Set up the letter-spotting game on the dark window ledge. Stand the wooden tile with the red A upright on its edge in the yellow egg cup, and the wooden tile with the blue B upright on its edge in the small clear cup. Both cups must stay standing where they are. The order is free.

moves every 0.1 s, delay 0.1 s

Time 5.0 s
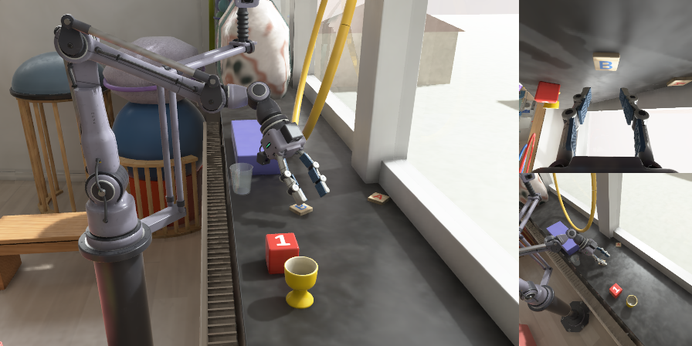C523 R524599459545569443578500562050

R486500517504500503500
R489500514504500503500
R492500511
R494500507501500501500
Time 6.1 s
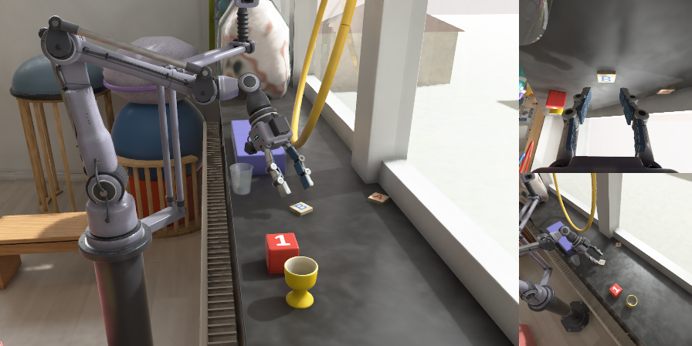C523 R518599467542574448578500563050

R501516500
R500515500
R500511500
R500508500
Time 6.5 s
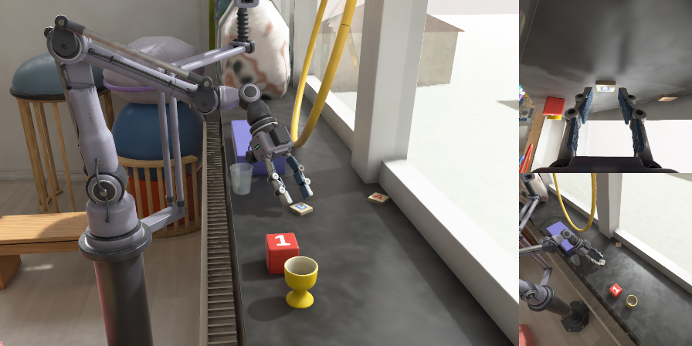C523 R518605466542574448578500563045

hold
hold
hold
R500500501501500500479
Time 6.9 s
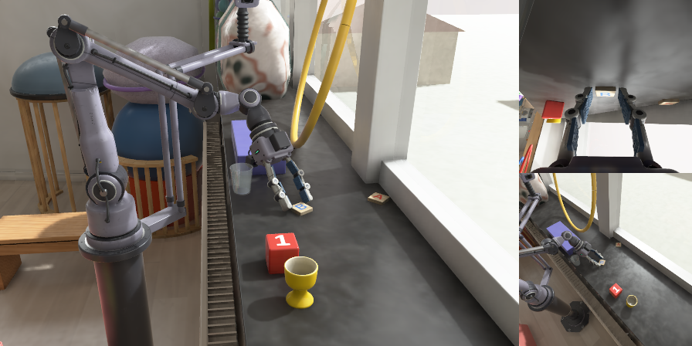C523 R518607466542574448578500563045

hold
hold
hold
R499497500
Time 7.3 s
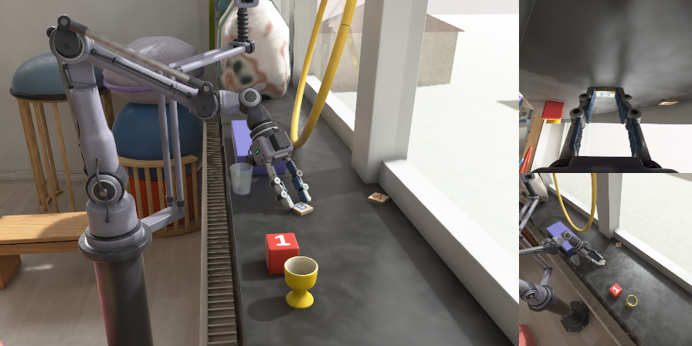C523 R518607467542575448578499563035

R496490502
R494484504502501498500
R493482504507505495500
R493481504513509492500
